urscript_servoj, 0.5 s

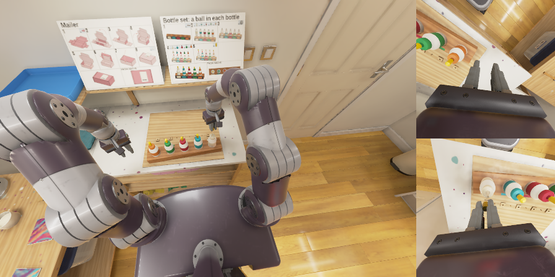R joints -14 27 14 95 -1 43 -4, 465 -92 206, 1 -1 -100, -32 95 -1, 13. L joints 25 4 30 106 0 39 0, 360 329 224, 1 0 -100, -42 91 0, 28. Torso joints 794. Base. Camera 11 -8 806, 54 -7 -84, -13 -99 0
servoj([-0.2373, 0.4744, 0.2530, 1.6594, -0.0130, 0.7505, -0.0773]) # right
rq_move(221) # right
servoj([0.4390, 0.0763, 0.5261, 1.8553, 0.0074, 0.6778, -0.0067]) # left
rq_move(180) # left
set_torso([0.794])
set_base([0.000, 0.000, 0.0000])

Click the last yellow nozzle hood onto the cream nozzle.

servoj([-0.2524, 0.4467, 0.2670, 1.6983, -0.0090, 0.7369, -0.0762]) # right
rq_move(236) # right
servoj([0.4390, 0.0756, 0.5264, 1.8559, 0.0080, 0.6764, -0.0071]) # left
set_base([0.000, 0.000, -0.0002])
